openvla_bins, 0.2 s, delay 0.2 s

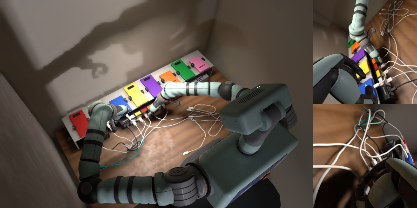R -20 50 1447, -15 39 91, -79 50 -35, 8, tips 18 26 91, 15 55 93, 5 38 53. L -160 64 1181, -9 49 87, -66 63 -42, 9, tips 15 -24 90, 14 -55 92, 5 -36 62. Base. Camera 2074, 2 -54 -84

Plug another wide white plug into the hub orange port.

138 130 104 129 112 108 35 127 128 128 128 128 128 128 127 130 128 128 128 128 128 128 29 128 128 128 128 128 128 128 128 128 128 128 128
